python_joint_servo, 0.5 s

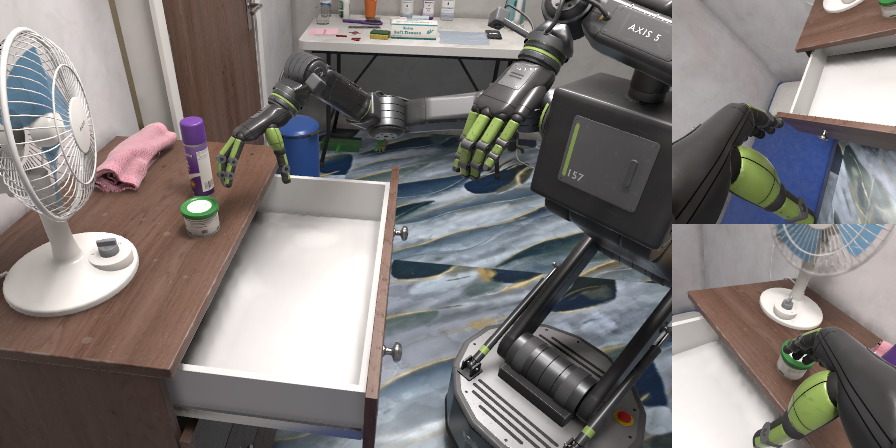R joints 73 47 -34 75 58 -77 31, 648 -365 976, 23 30 -93, 96 -25 15, 96, tips 15 -9 124, 21 102 125, 4 103 125, -12 103 122, -28 102 104. L joints 129 12 -84 92 92 -96 80, 426 -34 1093, 0 0 -100, -100 0 0, 96, tips 15 12 123, 21 -106 124, 4 -106 125, -13 -107 122, -28 -104 102. Torso joints 264. Camera 1019 382 1445, -49 -66 -57, -80 60 0
right.servo_j([1.271, 0.823, -0.596, 1.301, 1.016, -1.336, 0.548])
right.gripper.move(0.096)
right.move_thumb(0.015, -0.009, 0.124)
right.move_index(0.021, 0.102, 0.125)
right.move_middle(0.004, 0.103, 0.125)
right.move_ring(-0.012, 0.103, 0.122)
right.move_little(-0.028, 0.102, 0.104)
left.servo_j([2.252, 0.212, -1.469, 1.605, 1.609, -1.679, 1.399])
left.gripper.move(0.096)
left.move_thumb(0.015, 0.012, 0.123)
left.move_index(0.021, -0.106, 0.124)
left.move_middle(0.004, -0.106, 0.125)
left.move_ring(-0.013, -0.107, 0.122)
left.move_little(-0.028, -0.104, 0.102)
torso.move(0.264)

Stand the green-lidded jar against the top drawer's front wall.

right.servo_j([1.514, 0.693, -0.902, 0.861, 1.103, -1.118, 0.413])
right.move_thumb(0.015, -0.010, 0.124)
right.move_ring(-0.012, 0.104, 0.122)
left.servo_j([2.254, 0.211, -1.467, 1.601, 1.611, -1.681, 1.396])
torso.move(0.262)
